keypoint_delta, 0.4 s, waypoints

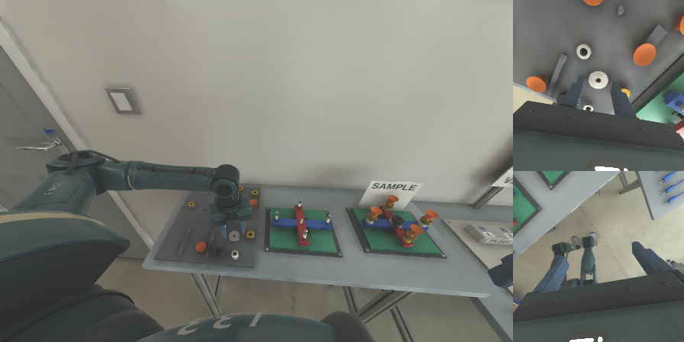R 380 247 70, 0 100 0, 91 0 -42, 110. L -71 471 307, 0 100 0, 97 0 24, 45. Base. Camera 505, 0 61 80, 100 0 0

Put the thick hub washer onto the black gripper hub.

L500514501 B500500500
